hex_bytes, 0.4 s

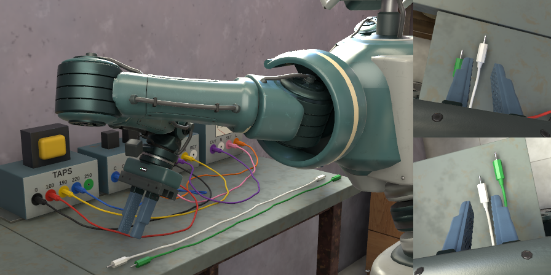R 275 412 1400, 33 87 37, 73 1 -68, 23. L -135 411 964, -34 87 -36, -73 0 68, 23. Base. Camera 1253, 0 24 97, 100 0 0

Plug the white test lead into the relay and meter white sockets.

7DF7F08B1800800800CB87FB7FF8BB80B8007EBCA0800800800
